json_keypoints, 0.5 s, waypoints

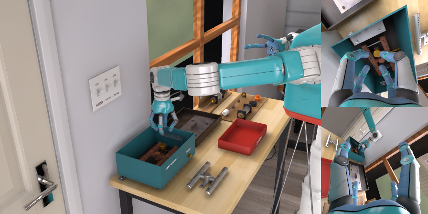R 341 -11 349, 34 94 -7, 94 -33 9, 126, tips 0 -73 123, 72 0 123, 0 72 123, -72 0 123. L 473 437 138, 0 0 -100, -86 -51 0, 38, tips 0 26 123, 26 0 123, 0 -26 123, -25 0 123. Base. Camera -396 1368 824, 62 -66 -42, -74 -67 -4
{"right": {"points": [300.5, -123.7, 357.6, 272.5, 13.2, 342.5, 409.7, -35.3, 355.9], "thumb": [0.0, -72.6, 123.2], "index": [72.4, 0.0, 123.3], "middle": [0.0, 72.4, 123.3], "ring": [-72.4, 0.0, 123.3]}, "left": {"points": [473.7, 437.2, 258.1, 448.4, 421.8, 138.2, 498.1, 451.7, 137.9], "thumb": [0.0, 25.7, 123.2], "index": [25.8, 0.0, 123.1], "middle": [0.0, -25.7, 123.2], "ring": [-25.3, 0.0, 123.5]}, "base": [0.0, 0.0, 0.000]}

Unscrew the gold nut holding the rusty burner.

{"right": {"points": [300.3, -123.6, 357.6, 272.5, 13.2, 342.5, 409.6, -35.3, 356.0]}, "left": {"points": [462.8, 489.6, 245.9, 436.4, 477.0, 126.0, 488.5, 503.1, 125.9], "thumb": [0.0, 25.8, 123.2], "index": [25.9, 0.0, 123.1], "middle": [0.0, -25.8, 123.2], "ring": [-25.4, 0.0, 123.4]}, "base": [0.2, 0.0, 0.000]}
